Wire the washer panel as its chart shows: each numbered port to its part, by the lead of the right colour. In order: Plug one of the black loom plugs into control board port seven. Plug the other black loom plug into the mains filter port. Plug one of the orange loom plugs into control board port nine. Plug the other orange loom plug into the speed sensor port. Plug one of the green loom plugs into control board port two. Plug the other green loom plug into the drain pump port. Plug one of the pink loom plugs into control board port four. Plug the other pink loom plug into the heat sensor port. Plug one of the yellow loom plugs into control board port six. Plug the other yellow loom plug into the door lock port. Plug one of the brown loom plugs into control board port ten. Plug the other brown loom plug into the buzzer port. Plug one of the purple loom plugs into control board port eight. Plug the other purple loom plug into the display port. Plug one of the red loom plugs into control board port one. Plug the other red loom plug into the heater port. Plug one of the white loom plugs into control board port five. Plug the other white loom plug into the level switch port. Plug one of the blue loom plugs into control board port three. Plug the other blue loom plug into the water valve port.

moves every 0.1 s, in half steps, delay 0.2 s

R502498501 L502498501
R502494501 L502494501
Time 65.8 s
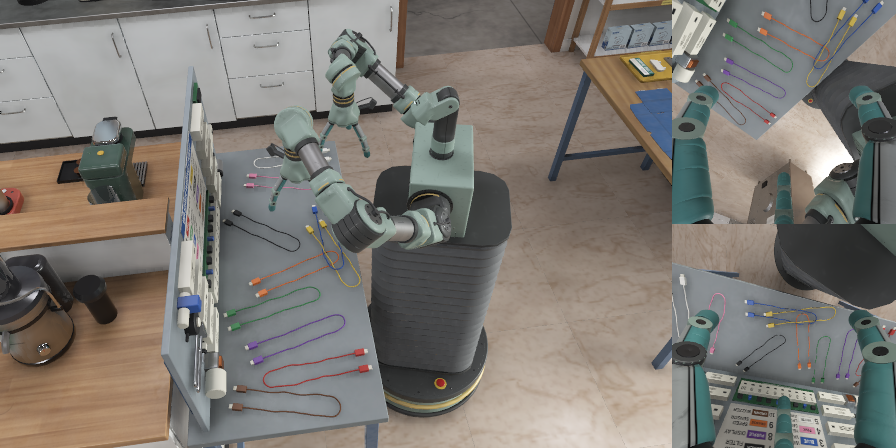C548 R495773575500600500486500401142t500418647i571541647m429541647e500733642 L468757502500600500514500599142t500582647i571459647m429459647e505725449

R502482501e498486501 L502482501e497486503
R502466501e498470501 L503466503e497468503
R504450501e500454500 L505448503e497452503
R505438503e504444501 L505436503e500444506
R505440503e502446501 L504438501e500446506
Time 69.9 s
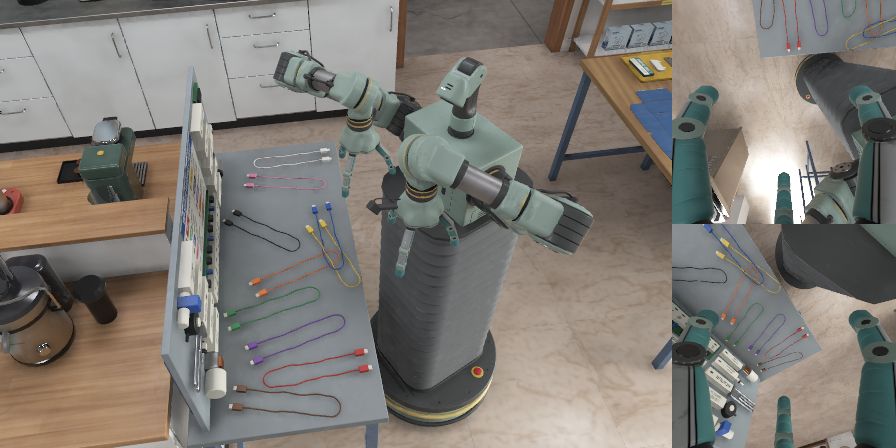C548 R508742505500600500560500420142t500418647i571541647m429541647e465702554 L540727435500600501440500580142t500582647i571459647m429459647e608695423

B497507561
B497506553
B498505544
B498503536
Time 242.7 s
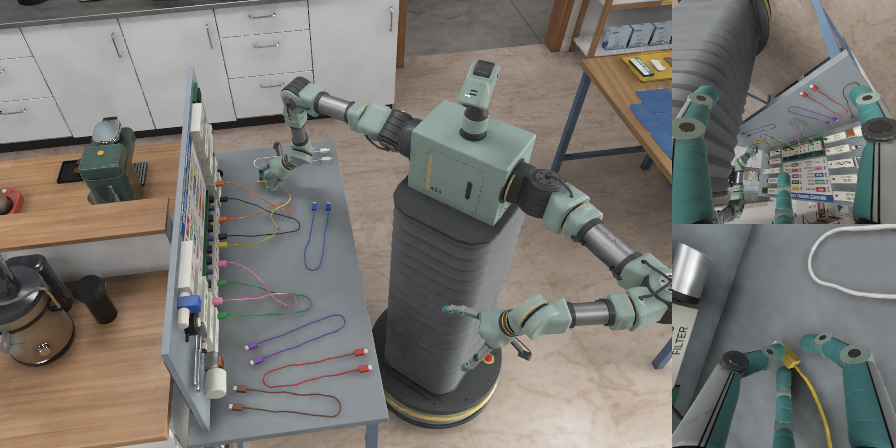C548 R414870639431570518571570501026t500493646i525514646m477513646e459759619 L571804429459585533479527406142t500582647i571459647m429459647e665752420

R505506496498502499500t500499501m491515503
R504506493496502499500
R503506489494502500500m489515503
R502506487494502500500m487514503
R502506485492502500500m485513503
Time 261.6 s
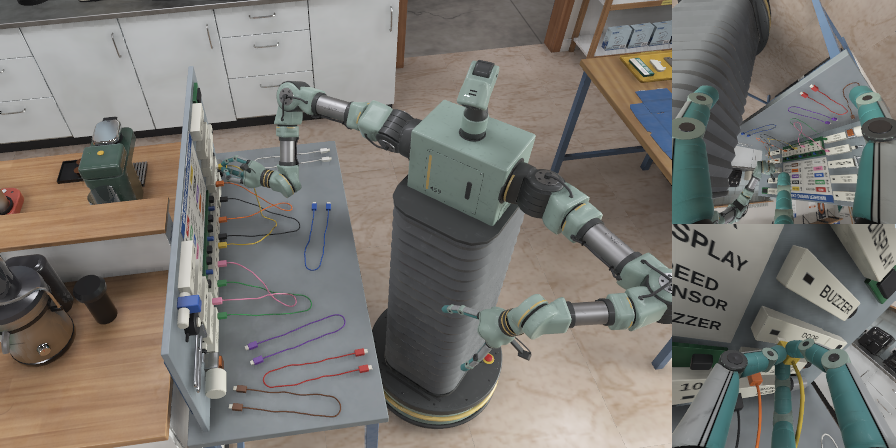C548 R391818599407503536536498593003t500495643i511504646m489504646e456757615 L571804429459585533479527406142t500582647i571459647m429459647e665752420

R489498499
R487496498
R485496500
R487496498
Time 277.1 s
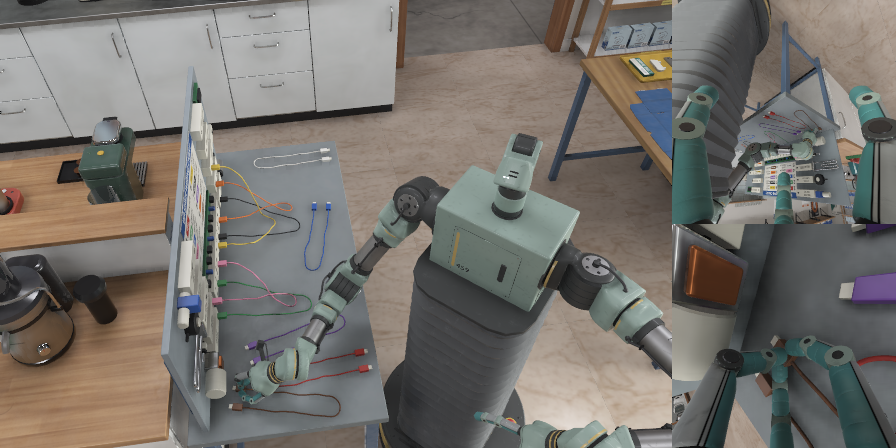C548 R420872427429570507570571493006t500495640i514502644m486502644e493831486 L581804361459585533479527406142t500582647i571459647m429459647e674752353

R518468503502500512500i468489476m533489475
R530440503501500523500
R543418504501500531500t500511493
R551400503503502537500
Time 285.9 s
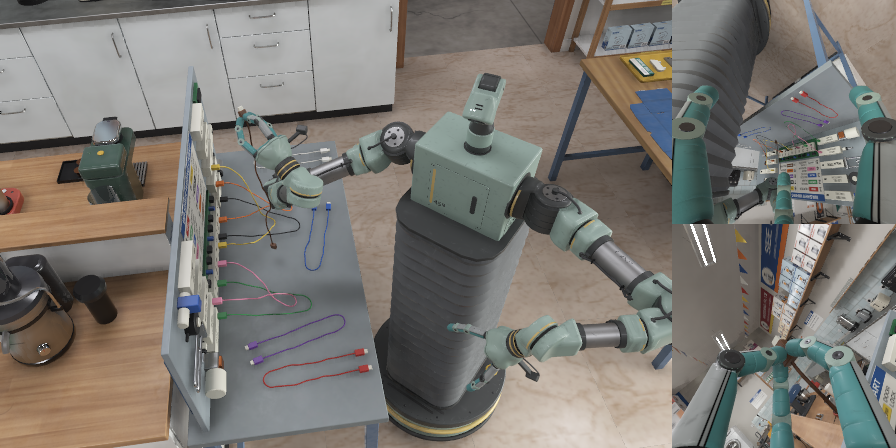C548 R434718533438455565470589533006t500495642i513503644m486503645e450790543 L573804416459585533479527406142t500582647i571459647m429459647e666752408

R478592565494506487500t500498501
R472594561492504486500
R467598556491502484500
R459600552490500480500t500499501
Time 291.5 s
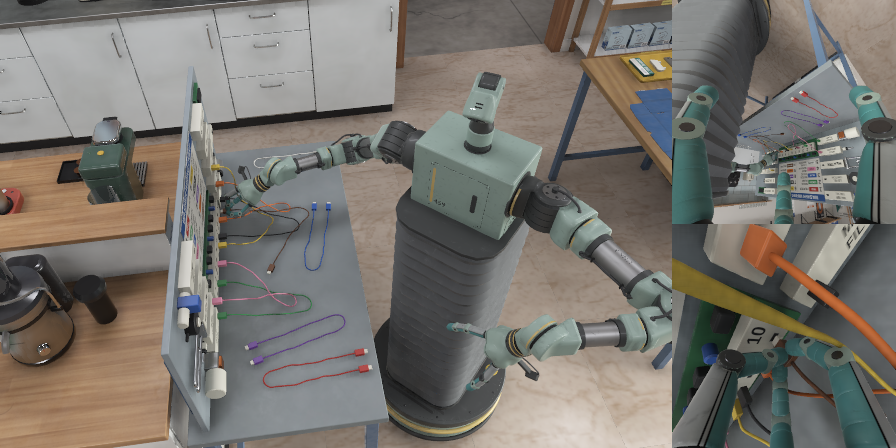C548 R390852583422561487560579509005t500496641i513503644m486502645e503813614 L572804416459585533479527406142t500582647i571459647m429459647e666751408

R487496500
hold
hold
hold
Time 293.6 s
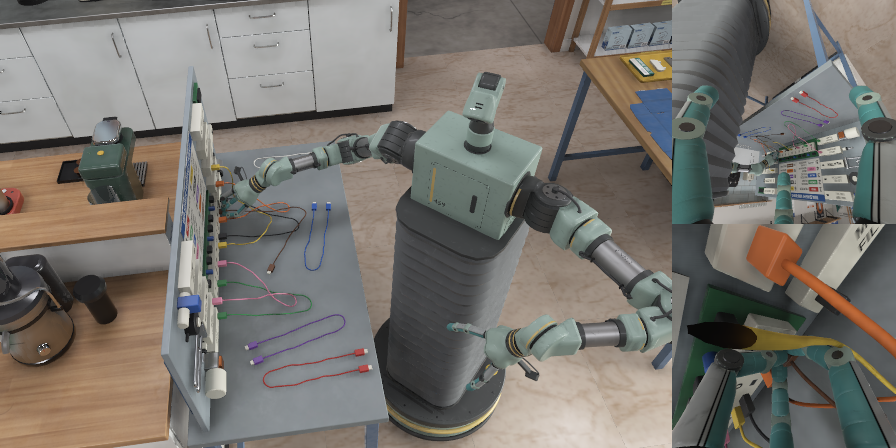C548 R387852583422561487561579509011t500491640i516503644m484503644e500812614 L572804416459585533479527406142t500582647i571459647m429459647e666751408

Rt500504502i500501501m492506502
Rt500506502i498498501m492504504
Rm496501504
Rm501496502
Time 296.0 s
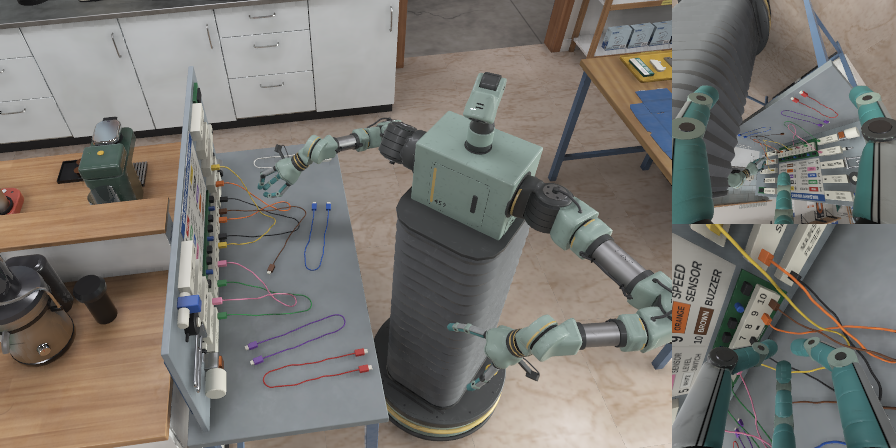C548 R426832588422561487560579509019t500483646i515508647m485509647e535807627 L573804416459585533479527406142t500582647i571459647m429459647e666752408

hold
R501498502 B499499500
B493493500
B482483500
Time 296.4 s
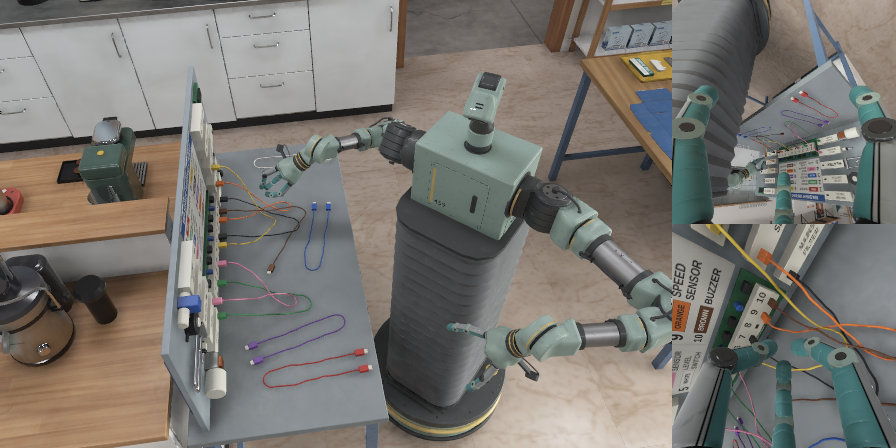C548 R426833588422561487560579509019t500483646i515508647m485509647e535807627 L572804416459585533479527406142t500582647i571459647m429459647e666752408

B471472500
B464465500
B463464500
B467468500
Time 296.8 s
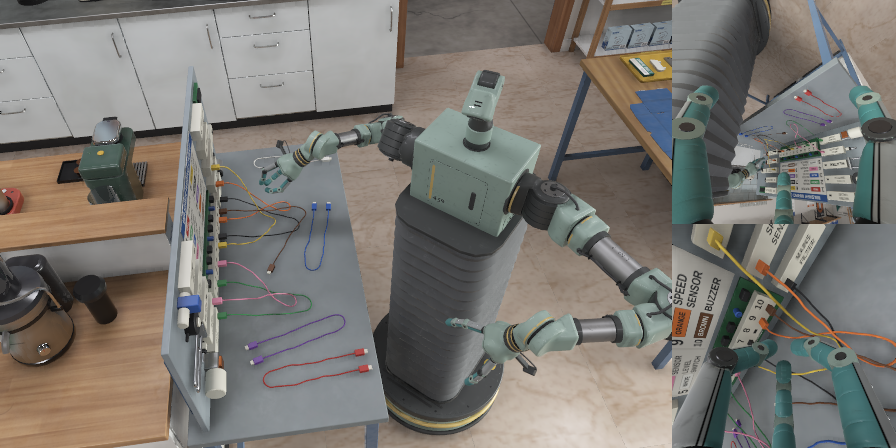C548 R425832598422561488560579510019t500483646i515508647m485509647e533806641 L572805426459584534479528406142t500582647i571459647m429459647e664751422

B477477500
B489489500
hold
hold
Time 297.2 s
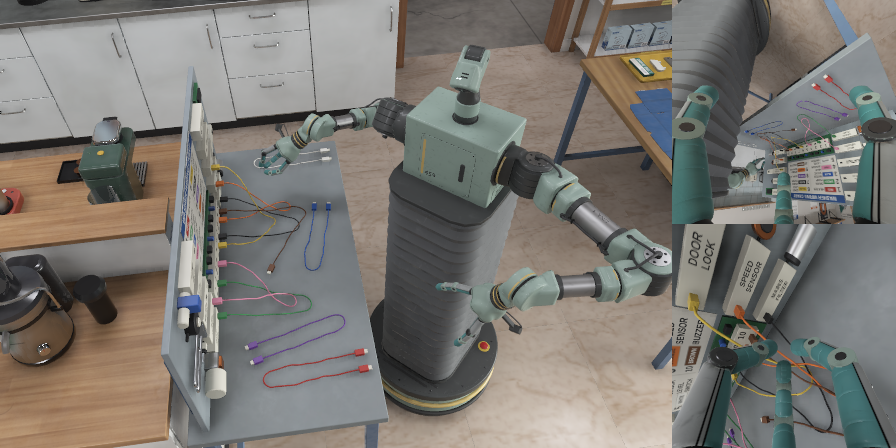C548 R422833619422561486561579509019t500483646i515508647m485509647e531807655 L568803447459585532479526406142t500582647i571459647m429459647e662752436

hold
hold
hold
hold
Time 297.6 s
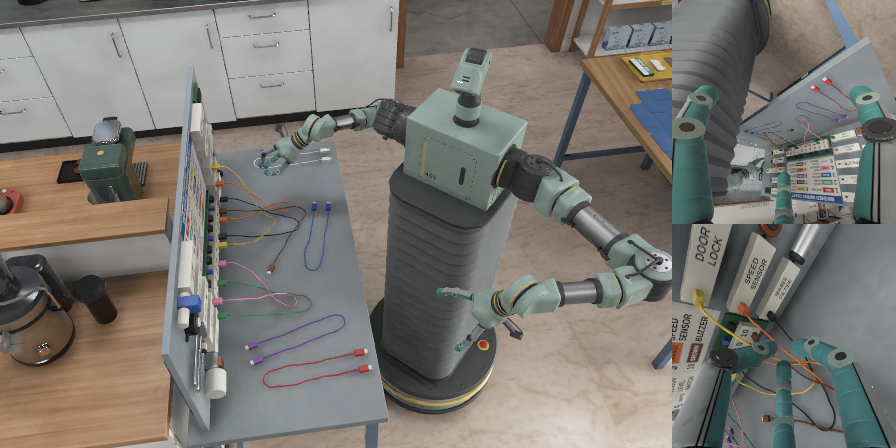C548 R423832614422561487560579510019t500483646i515508647m485509647e531807654 L569805442459585534479528406142t500582647i571459647m429459647e662752435

hold
hold
hold
hold
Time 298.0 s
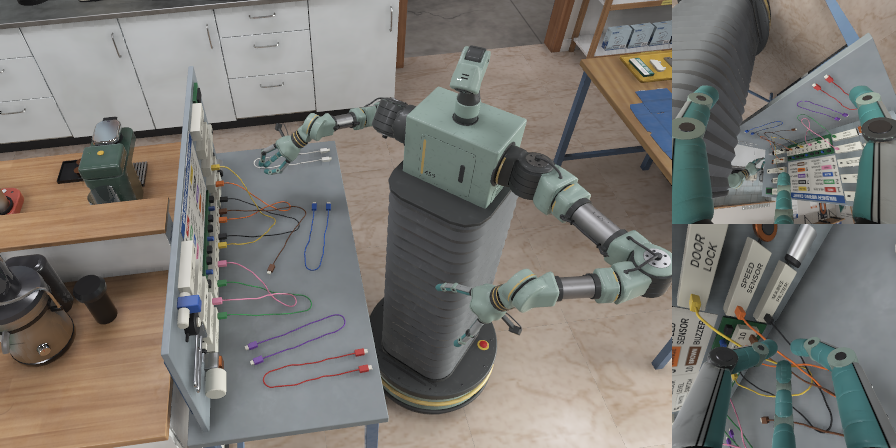C548 R422833617422561487561579509019t500483646i515508647m485509647e531807655 L569804445459585533479527406142t500582647i571459647m429459647e662752436

hold
R501492477499496498500
R503486447501490496500
R501480414502478493500e441490505
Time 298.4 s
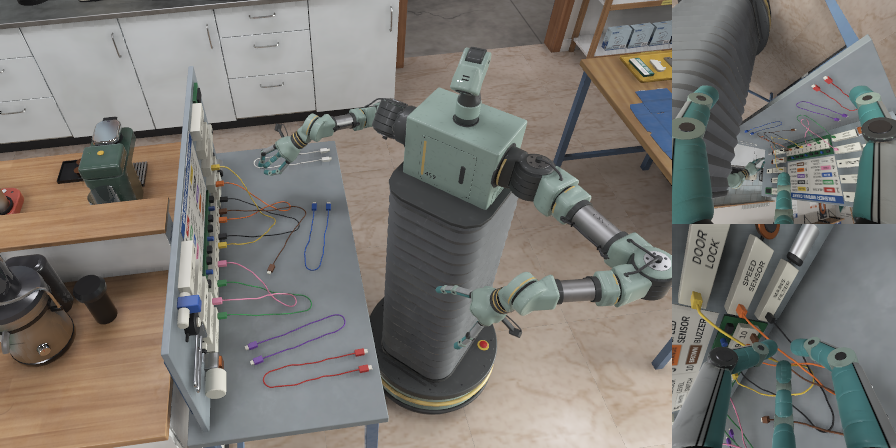C548 R423832616422561487560579510019t500483646i515508647m485509647e530806655 L569805444459585534479527406142t500582647i571459647m429459647e662752435

R501480399503468489500e424472512
R501482393506462484500e408472507
R503486393508462479500e393470499
R502492397510464476500e383464492
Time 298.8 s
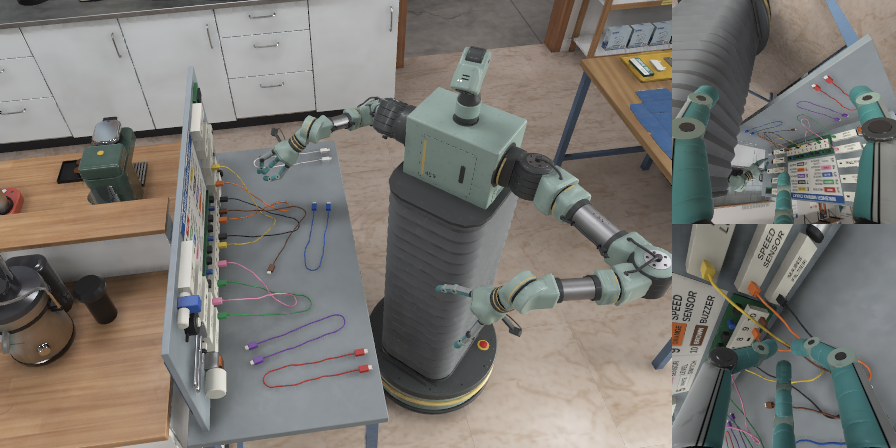C548 R423830601428565477562576519019t500483646i515508647m485509647e518803656 L569804444459585533479527406142t500582647i571459647m429459647e662752435

R503496401513466473500e370444491
R503502407515466473500
R506506410517468474500
R508514416519468473500
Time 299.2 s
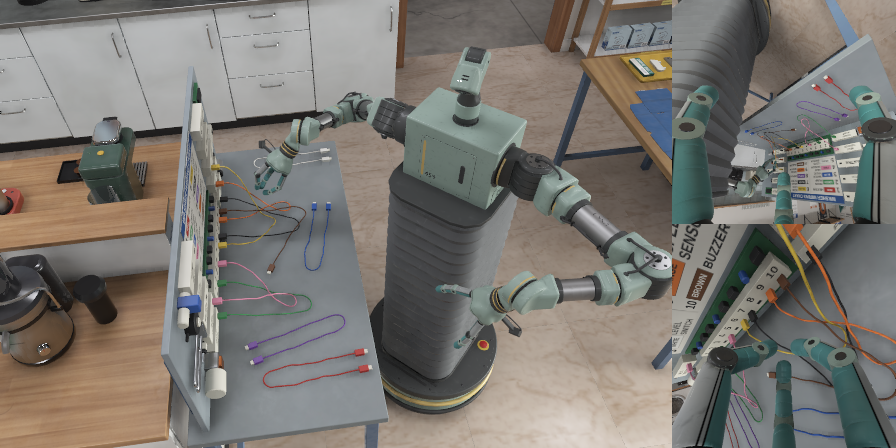C548 R424829582444577468566564539019t500483646i515508647m485509647e496795654 L569804444459585533479527406142t500582647i571459647m429459647e662752436

R509520420522470475500
R512528421520468477500
R514536423520466482500
R517548426513462488500
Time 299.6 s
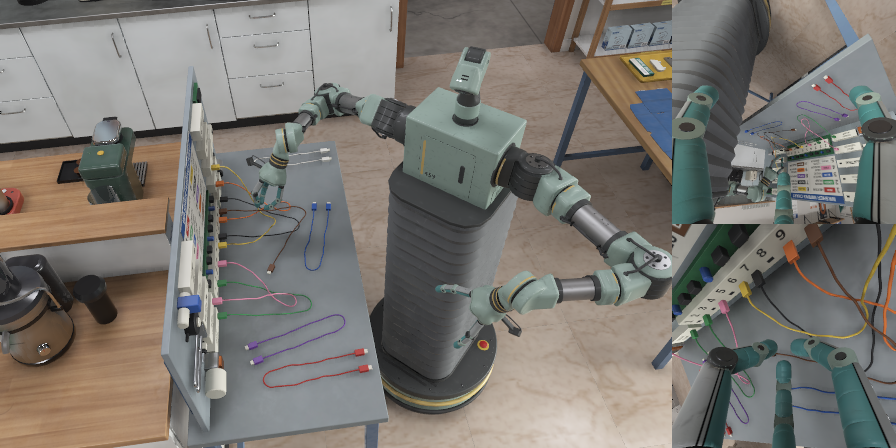C548 R425833566464588469566547559019t500483646i515508647m485509647e473780647 L569804444459585533479527406142t500582647i571459647m429459647e662752436

R519558432505460496500
R521562446491462505500e453456456
R519560459480464510500e485494484
R519556471471468515500e517540509
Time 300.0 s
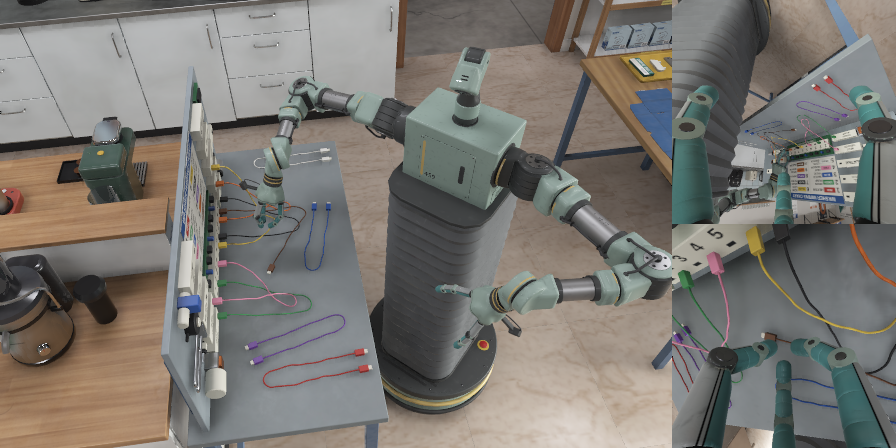C548 R428842552477593470553538576019t500483646i515508647m485509647e459768635 L569804444459585533479527406142t500582647i571459647m429459647e663752436

R516552478465472517500
R515548481463474515500e541566525
R510548484464476513500e530548516
R506550486468482512500e515536502
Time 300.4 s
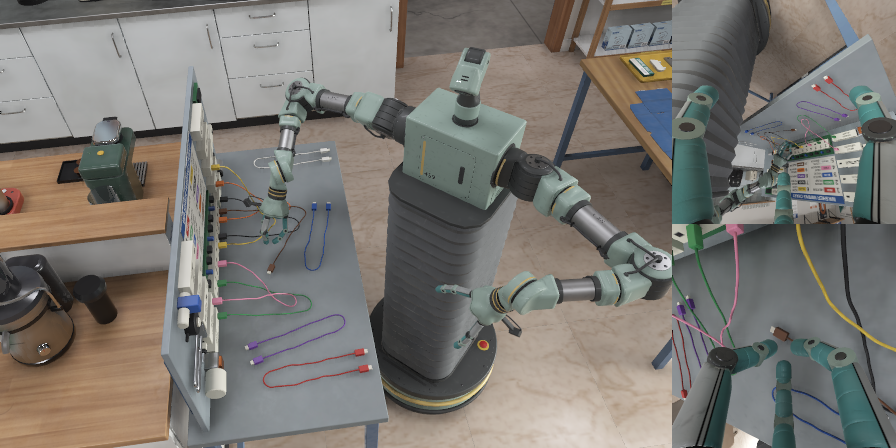C548 R431853546477584451534554577019t500483646i515508647m485509647e463776638 L569804444459585533479527406142t500582647i571459647m429459647e663752436

R503548489474490510500e508534493
R504532493e504526493
R503514497492498502500e501512496
Re499504498
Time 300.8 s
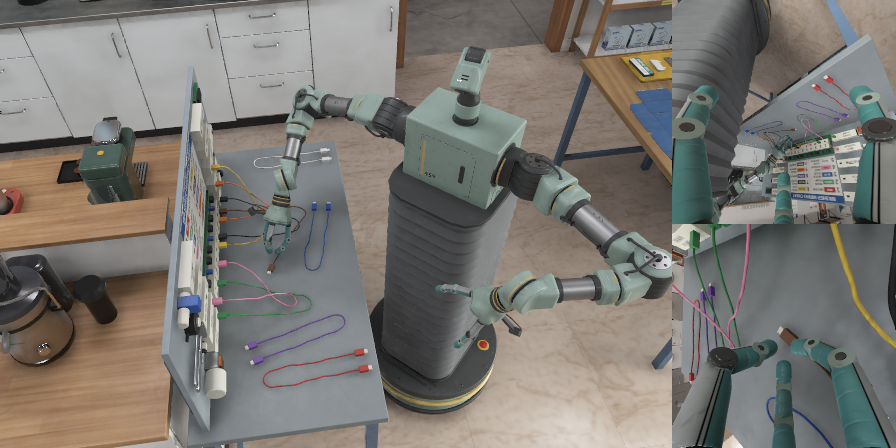C548 R432862543478572434522570568019t500483646i515508647m485509647e465782638 L569804444459585533479527406142t500582647i571459647m429459647e662752436

hold
hold
hold
hold
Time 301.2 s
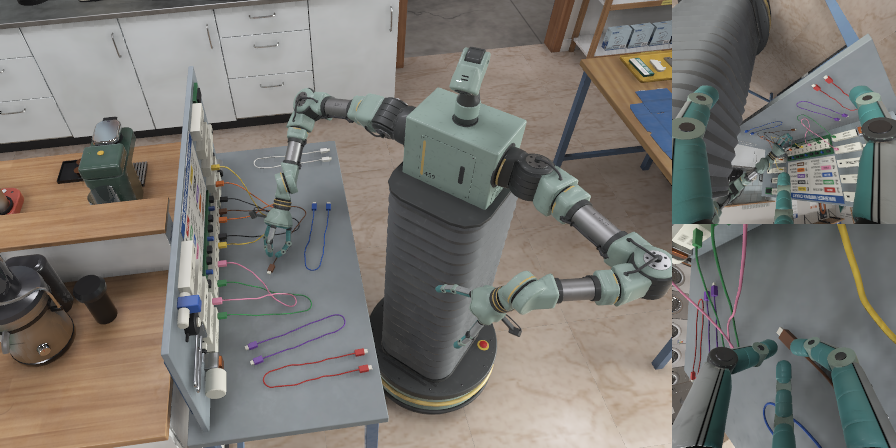C548 R432863543478571433522571567019t500483646i515508647m485509647e466783638 L569804444459585533479527406142t500582647i571459647m429459647e662752436

R502496501
R504496501
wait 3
R497502484t500496500i503503500m497502500
R493510469500498500500t500493500i506504500m494504500e481514470
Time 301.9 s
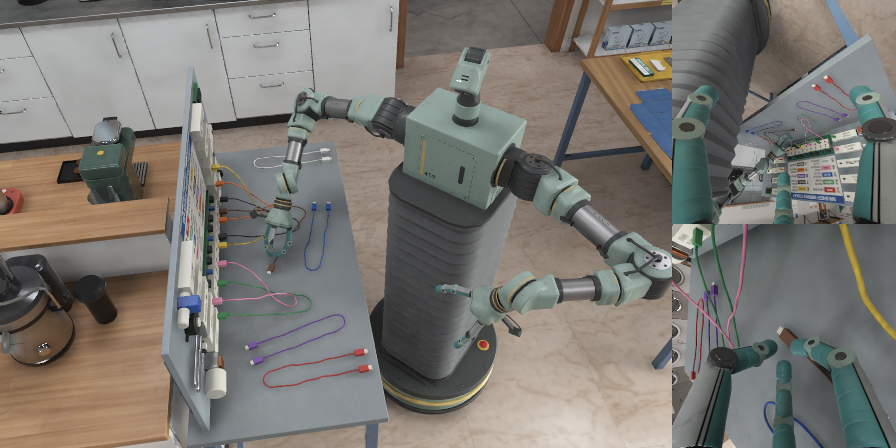C548 R432863543478571433522571567019t500483646i515508647m485509647e466783638 L569804444459585533479527406142t500582647i571459647m429459647e662752436

R490518461e476520461
R491524469e478518463
R497528482e490520474
R500526494
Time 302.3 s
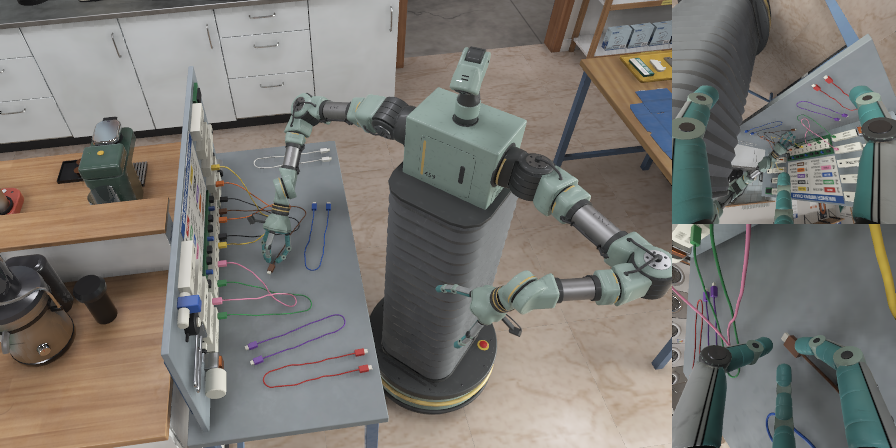C548 R431866537479571433521571567032t500476646i520512647m479512647e463786633 L569804444459585533479527406142t500582647i571459647m429459647e662752436

R502522499
R502516501
R502508501
hold
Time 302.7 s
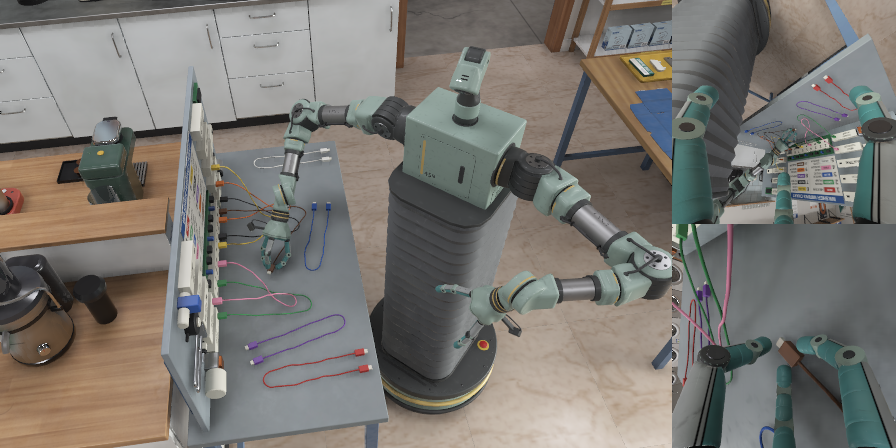C548 R430870536479571432521571567032t500476646i521512647m479512647e462789630 L569804444459585533479527406142t500582647i571459647m429459647e663751436

hold
R501502502t500504500i496499500m504499500e492496494
R501502504t500512500i490495500m510495500
R501504504i490495500m510495500
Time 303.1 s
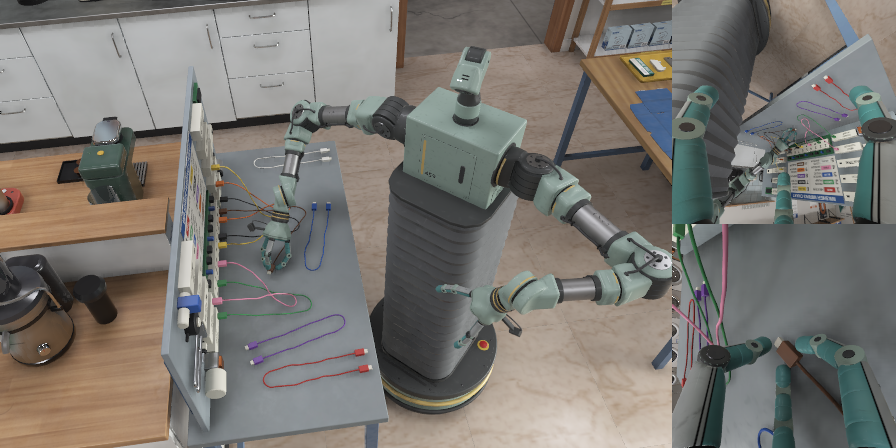C548 R430871536479571432521571567030t500477646i520510646m479511646e462789630 L569804444459585533479527406142t500582647i571459647m429459647e662751436

R503504503t500503499i497499499m503499499
Rt500507495i487495492m513495492
Rt500515490i477489484m524489484
Rt500522486i469485476m531485476
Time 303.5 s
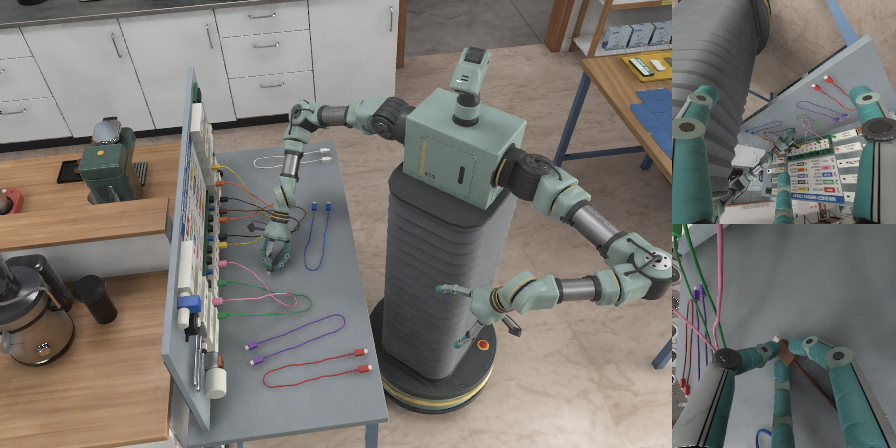C548 R430872536479571433521571567015t500486645i515506646m485506646e462789630 L569804444459585533479527406142t500582647i571459647m429459647e662752436

Rt500516489
Rt500512492i469488477m531488477
hold
Rt500510494
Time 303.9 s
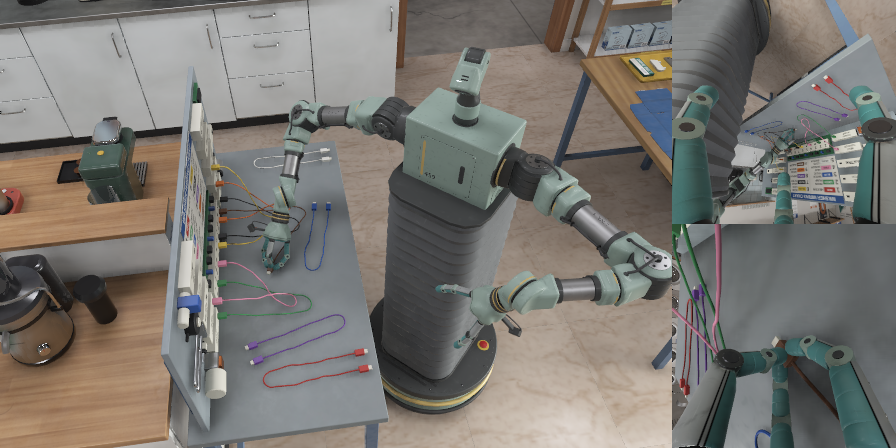C548 R430872536479571432521571567006t500496640i514502644m486502644e462789630 L569804444459585533479527406142t500582647i571459647m429459647e663752436

R502492501
R501468502501500504500i468489476m531489476e493478504
R497440505502500508500
R495418510503504516500
R491410513503510522500
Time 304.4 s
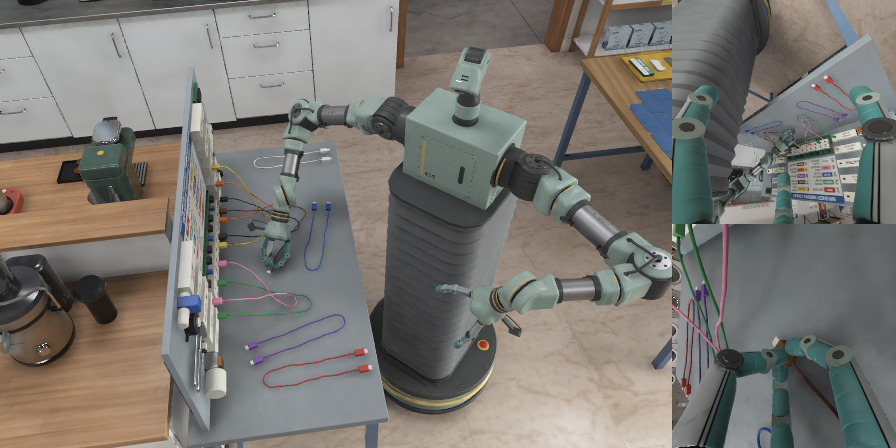C548 R430867536477571433520571568006t500496640i514502644m486502644e461786631 L569804444459585533479527406142t500582647i571459647m429459647e663752436

R489410518504518528500
R482410522507526529500t500509494i468490476m532490476e538514537
R476412530507530529500
R471410536509534529500
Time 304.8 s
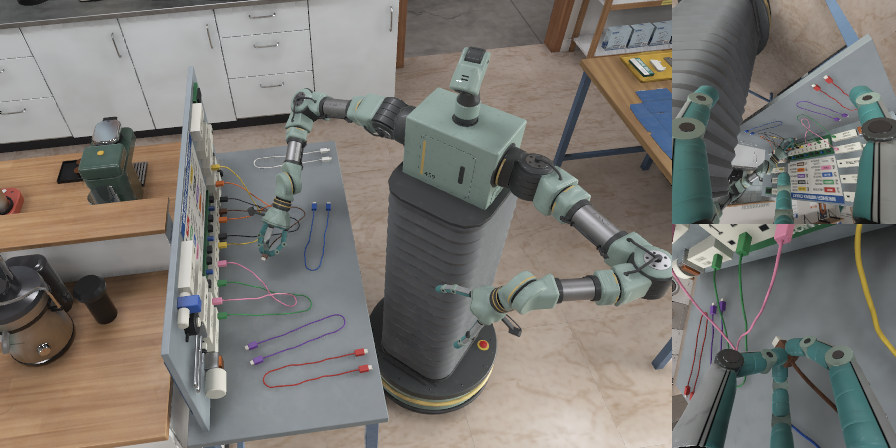C548 R427852539461568438515571568006t500496640i514503644m486502644e465782638 L569804444459585533479527406142t500582647i571459647m429459647e663752436

R466410546508536527500t500509495
R462406553506538521500i467490476e520502519
R461408564505538515500i467490475m533490475e521496523
R461410572500538508500t500508495e524494524
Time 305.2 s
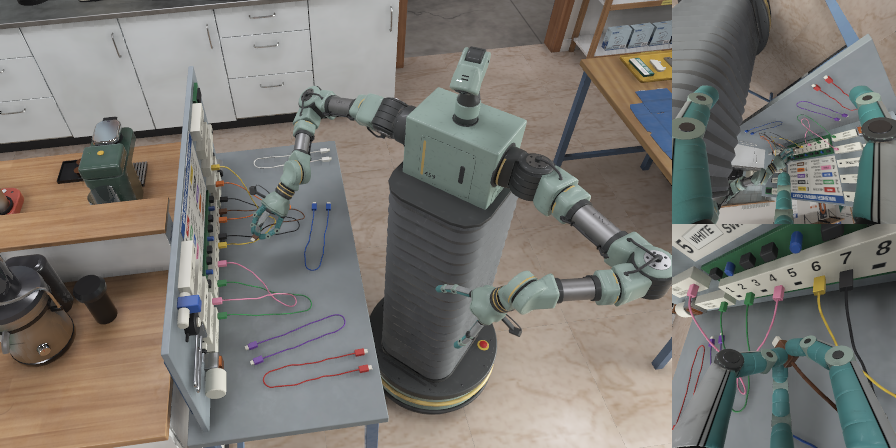C548 R420836547439563452519571568005t500496640i514503644m486503644e471784643 L569804444459585533479527406142t500582647i571459647m429459647e662752436

R462416581497538503500e527494527
R461420587493538498500e531498528
R461422591490536495500e537508524
R463424593485536492500e542522521
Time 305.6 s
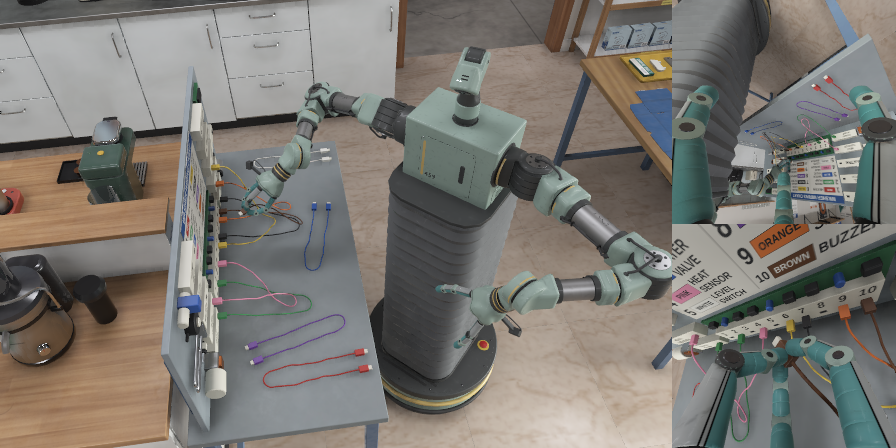C548 R413820561427560467532572561005t500496640i514503644m486503644e476783648 L569804444459585533479527406142t500582647i571459647m429459647e662752436

R462428595481536491500i466490474m534491474e541536511
R464434596479538492500t500507496e533530507
R464438595479536492500e523516508
R465442592479536494500
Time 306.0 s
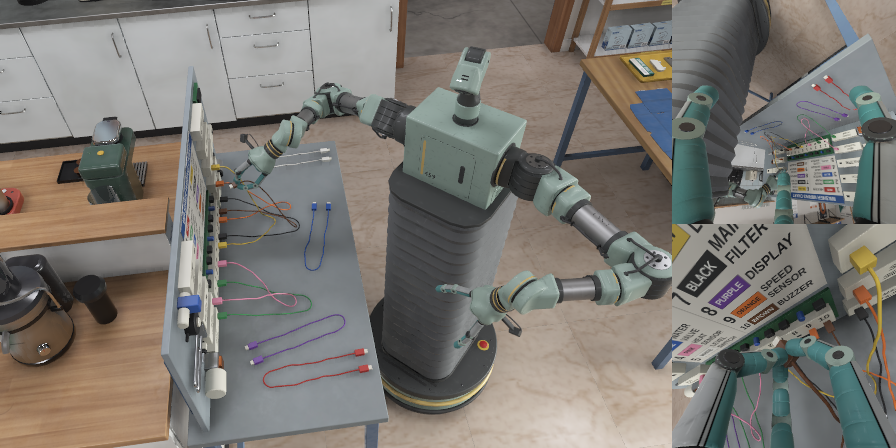C548 R406808578424561477548576544005t500496640i514503644m486503644e484788651 L569804444459585533479527406142t500582647i571459647m429459647e662752436

R462450589477536494500t500506497
R461456585477538494500
R457468573478532496500i465490473m534490473
R452482556483520499500
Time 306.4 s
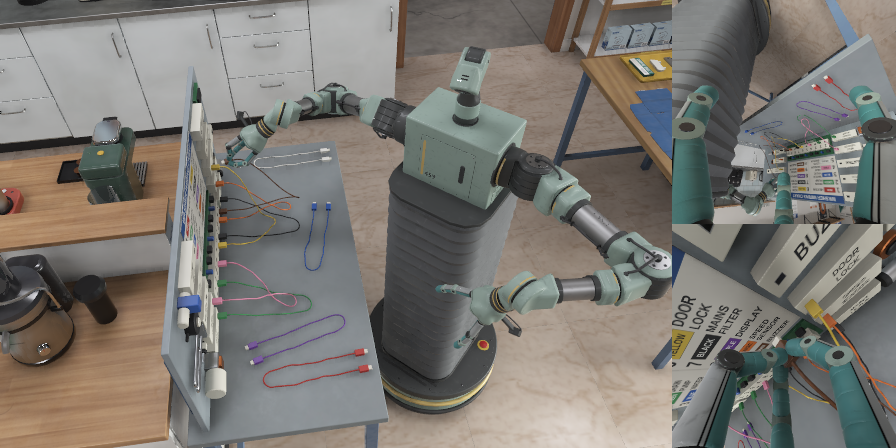C548 R399799594423562486559578521005t500496640i514503644m486503644e487788653 L569804444459585533479527406142t500582647i571459647m429459647e662752436

R458494536489510499500m535490473
R477498520t500505497
hold
hold
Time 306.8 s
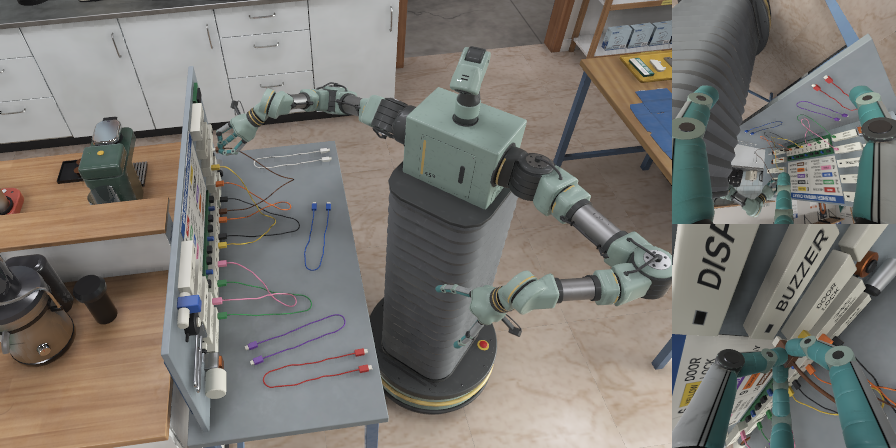C548 R391797602423562488562578509005t500496640i514503644m486503644e485788652 L569804444459585533479527406142t500582647i571459647m429459647e662752436

Ri465490472
Rt500505498m535491472
Rt500504498
Ri464490472
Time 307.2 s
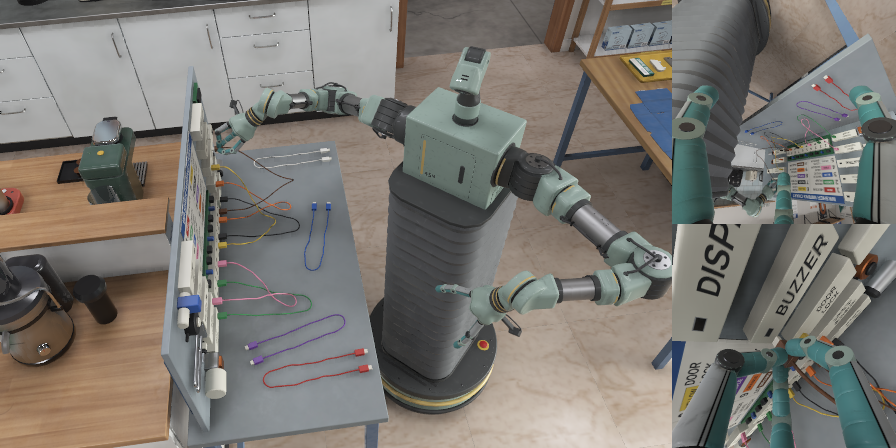C548 R391797602423562488561578509005t500496640i514503644m486503644e485788652 L569804444459585533479527406142t500582647i571459647m429459647e662752436

hold
R500498500i465491473
R493496498
R486496496499502502500t500504498i464491472
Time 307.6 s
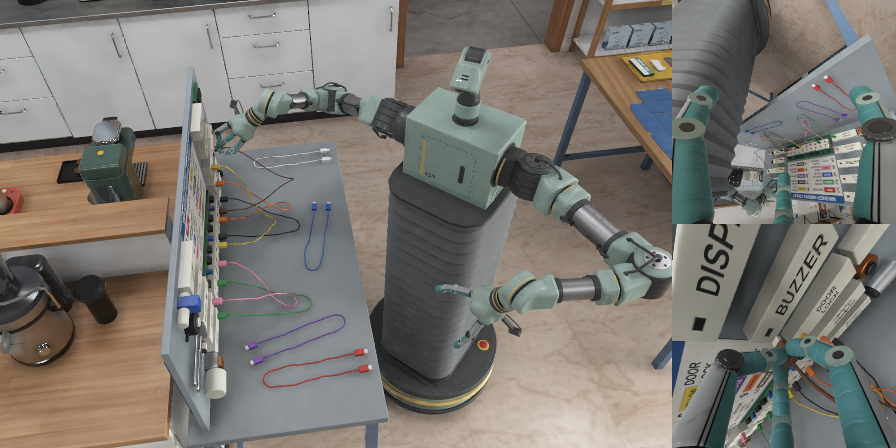C548 R391797602423562488561578509006t500496640i514503644m487503644e485788652 L569804444459585533479527406142t500582647i571459647m429459647e662752436

R482496497
R485496498
R485496498500500500500t500503498
R487496498t500503499m536491472
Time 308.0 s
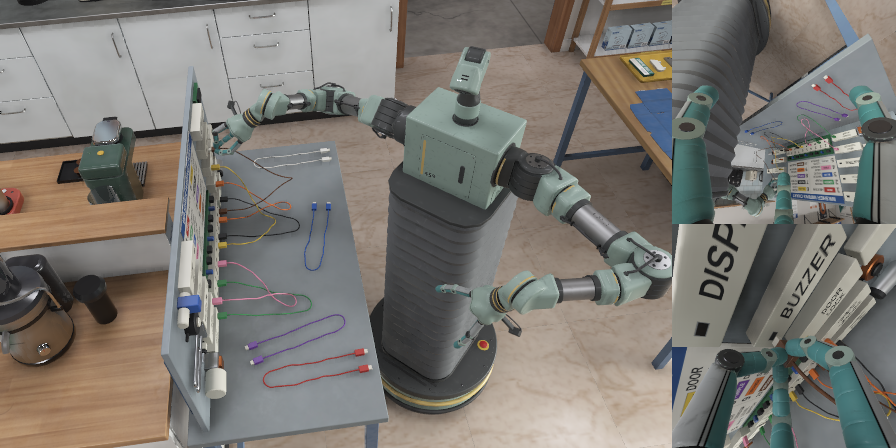C548 R388797602422561488561579508006t500496640i514503644m486503644e483787651 L569804444459585533479527406142t500582647i571459647m429459647e662752436

R487496500
R489496499i465492473m535492473
Rm535492474
R494498500t500502499
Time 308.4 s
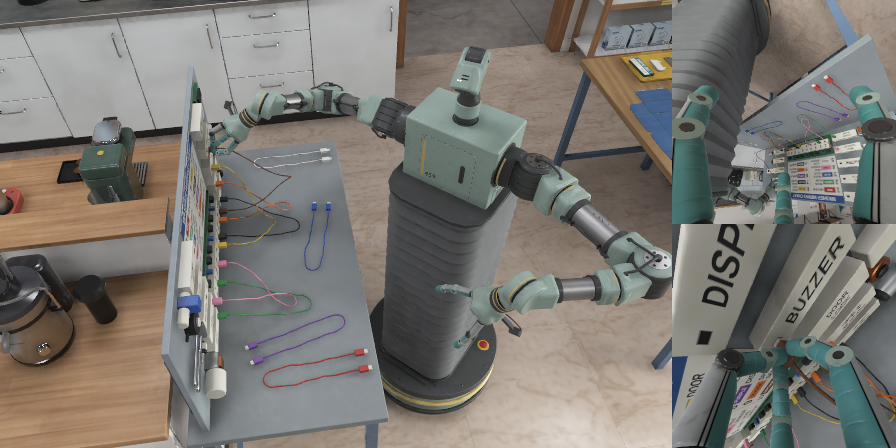C548 R386797601422562488561579508006t500496640i514503644m487503644e482786650 L569804444459585533479527406142t500582647i571459647m429459647e662752436

hold
hold
R489498499t500501500
R483498499m535492473
R480498498
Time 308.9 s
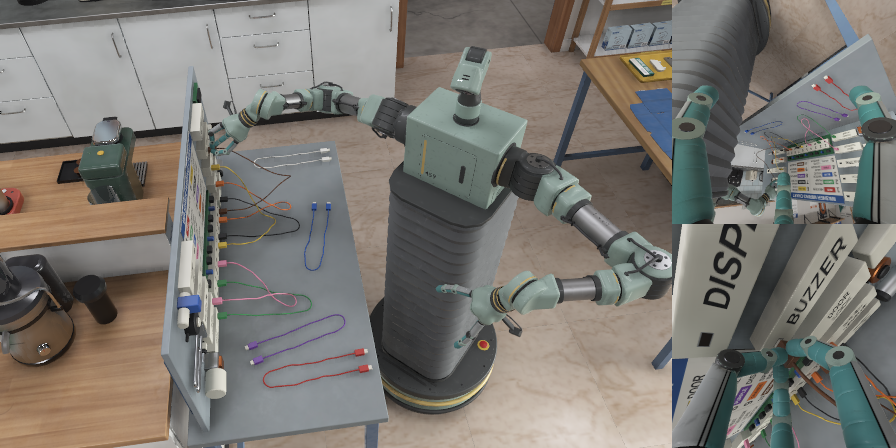C548 R386797601422562488561579508006t500496640i514504644m487503644e481786650 L569804444459585533479527406142t500582647i571459647m429459647e662752435

R479500498
R479500500t500499501
R485500500
R499498502t500510492i470486478m529486478
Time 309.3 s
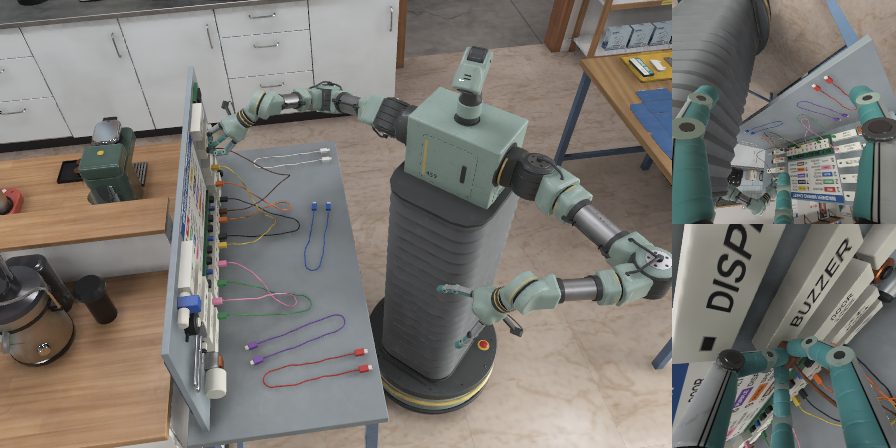C548 R384797601422562489561578509005t500497640i514505644m487505644e480785649 L569804444459585533479527406142t500582647i571459647m429459647e662752435

R507498502
R507498504m530486478
hold
Ri470488478m530488478
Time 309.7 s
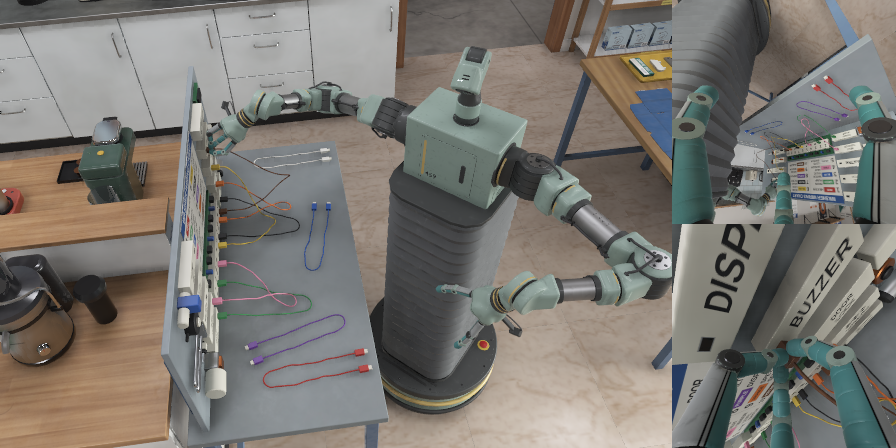C548 R384797601422562489561579508005t500497639i514503644m486503644e481786650 L568804444459585533479527406142t500582647i571459647m429459647e662752435

hold
hold
Rt500496499i486495491m514495491
Rt500488500i507504499m493504499
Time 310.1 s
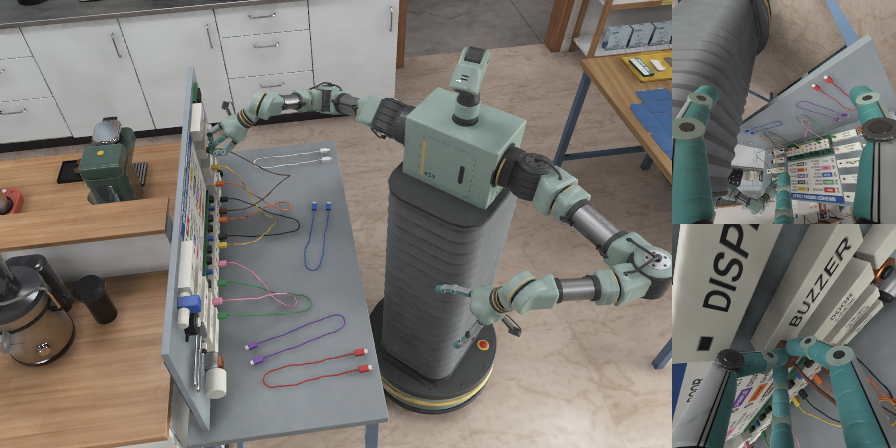C548 R384797601422561488561579508005t500496639i514503644m486503644e481786650 L569804444459585533479527406142t500582647i571459647m429459647e662752436

Rt500490499
Rt500491500i507505498m494506498
Rt500500501i508506500m492507500
Rt500500504i502504502m498504502
Rt500500506i498502503m502502503
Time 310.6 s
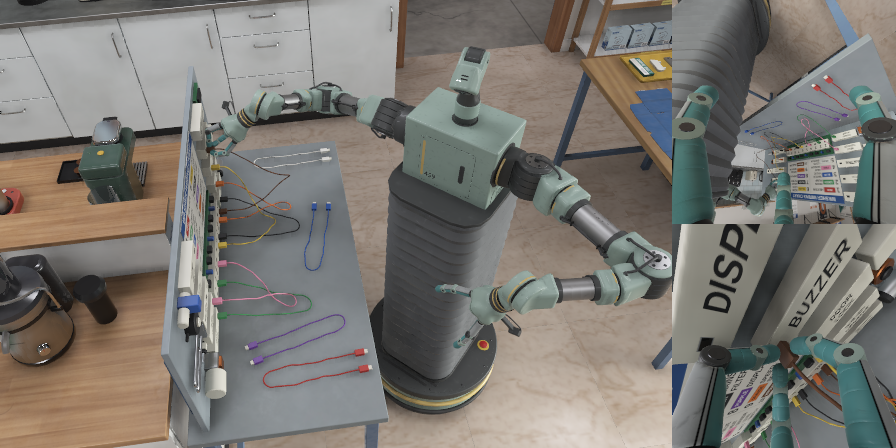C548 R385797601422561488561579508022t500485638i520507642m480507642e481786650 L569804444459585533479527406142t500582647i571459647m429459647e662752436

Rt500498506i495500503m505500503
Rt500498504i496500502m504500502
Rt500498502
Rt500498501i499501501m501500501
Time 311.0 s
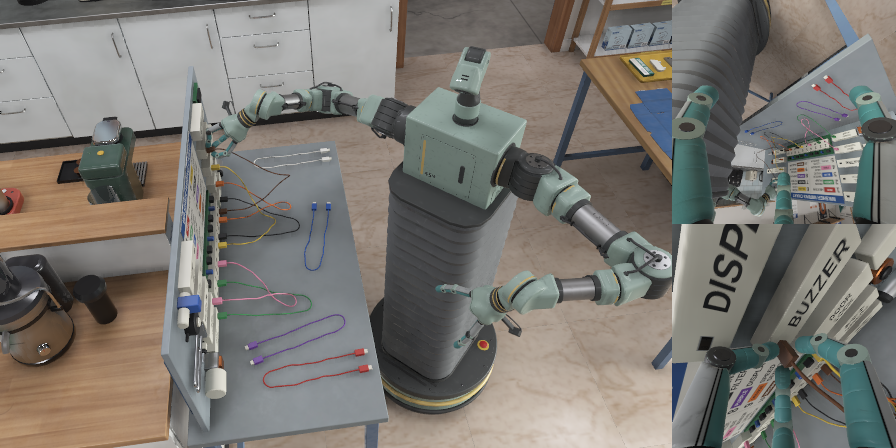C548 R385797601422561488561579508024t500485645i520510645m480510645e481786650 L569804444459585533479527406142t500582647i571459647m429459647e662752436

Rt500497502
Rt500495502
R504496501t500494503
R513496500t500493503
R525494501
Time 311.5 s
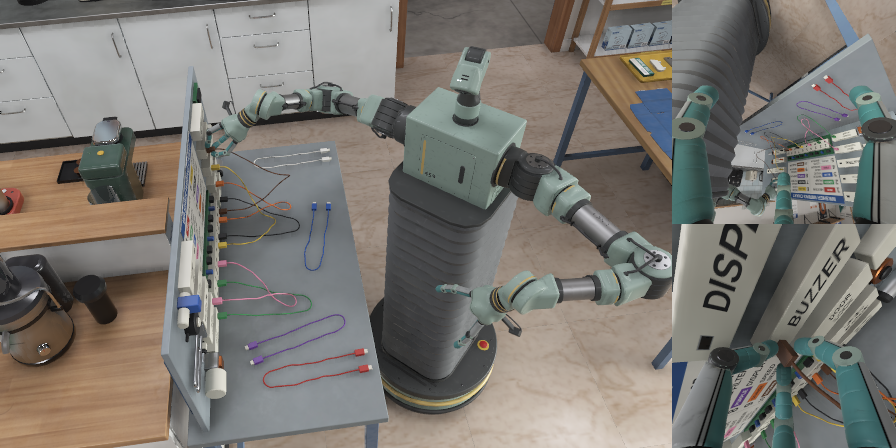C548 R385797601422562488561579508023t500484646i518511646m482510647e481786650 L569804444459585533479527406142t500582647i571459647m429459647e662752436

R542490494496500499500t500495501
R557484481489500497500t500501499
R564486449478500496500t500504498
R563492418469500493500t500505498
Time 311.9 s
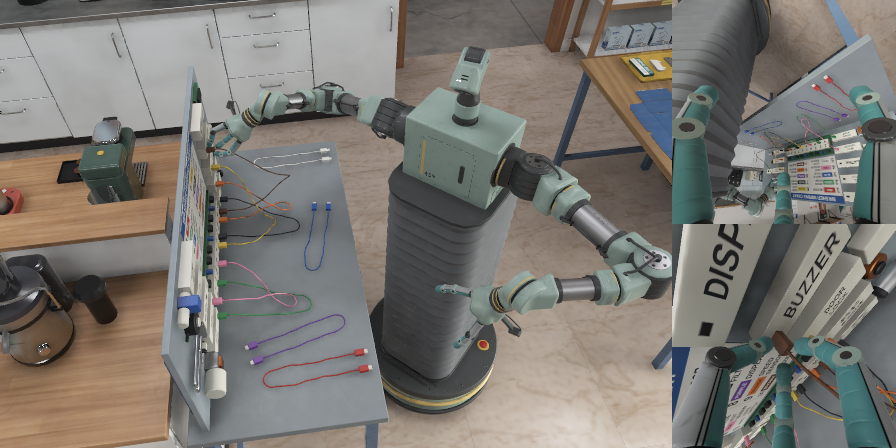C548 R391796600422562487561579506027t500478648i518511646m482510647e484787652 L568804444459585533479527406142t500582647i571459647m429459647e662752436

R556504395464498490500
R549510387466498490500e473506481
R545516386467498489500e467506474
R543518387467498489500
